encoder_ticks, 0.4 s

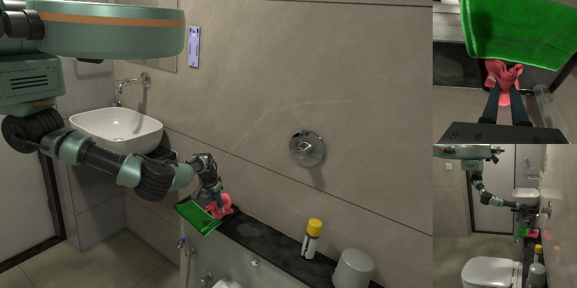R joints 67 73 -104 84 60 -53 31, 578 -182 614, 42 -3 -91, 7 100 0, 18. Torso joints 397. Camera -201 -700 1293, 74 52 -42, 60 -80 7
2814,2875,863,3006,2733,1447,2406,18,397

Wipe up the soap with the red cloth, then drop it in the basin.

2860,2943,890,3053,2814,1419,2351,9,397
